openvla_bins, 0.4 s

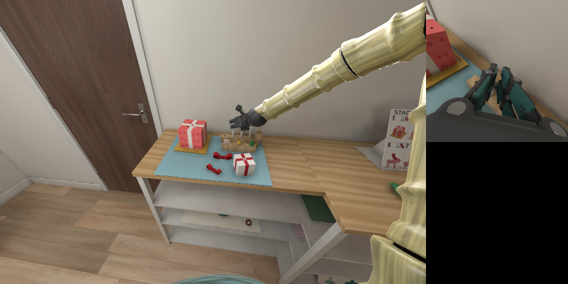R 122 -106 852, -31 1 95, 93 -21 31, 11. Camera 543, 0 -81 -58

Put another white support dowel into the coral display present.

128 112 116 128 128 128 21
